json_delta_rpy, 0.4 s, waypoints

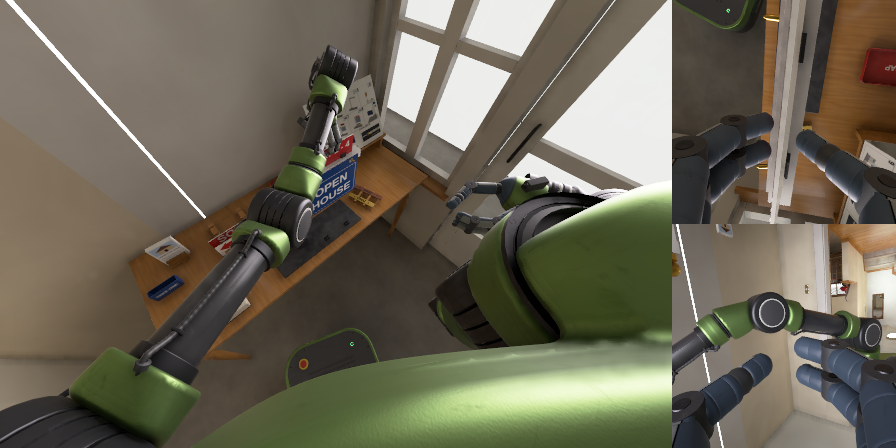R 248 -325 1275, 18 97 -16, -98 19 1, 16, tips 0 -17 145, 12 16 146, -12 16 146. L 649 -193 1148, -12 -4 -99, 92 36 -13, 17, tips 0 18 145, 12 -16 147, -12 -16 146. Base. Camera 99 -27 1619, 50 -18 -85, -34 -94 0

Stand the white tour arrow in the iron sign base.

{"right": {"position": {"x": -0.1, "y": 0.1, "z": 0.1}, "thumb": {"thumb_x": 0.0, "thumb_y": -0.1, "thumb_z": 0.0}, "index": {"index_x": 0.0, "index_y": -0.6, "index_z": 0.0}, "middle": {"middle_x": 0.0, "middle_y": 0.1, "middle_z": 0.0}}, "left": {"position": {"x": 0.5, "y": -1.0, "z": 40.6}, "grip": 0.14, "thumb": {"thumb_x": 0.0, "thumb_y": 0.1, "thumb_z": 0.0}, "index": {"index_x": 0.0, "index_y": -0.1, "index_z": 0.0}, "middle": {"middle_x": 0.0, "middle_y": -0.1, "middle_z": 0.0}}}
